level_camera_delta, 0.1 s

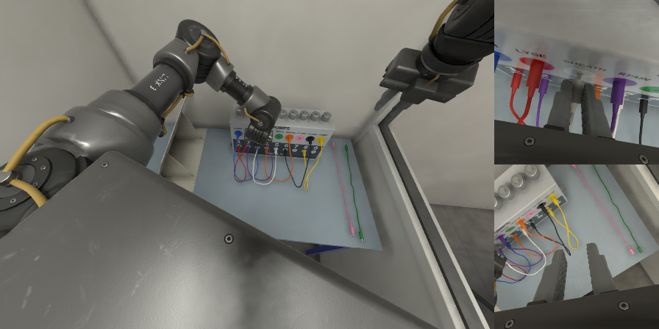R 330 257 318, 16 94 30, 88 0 -47, 25. L 52 581 504, 6 81 58, 99 0 -10, 13. Base. Head 28 58. Camera 1609, 0 85 53, 100 0 0

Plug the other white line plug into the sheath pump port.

R500500501 L500500508500500500494 B500500500 E500499
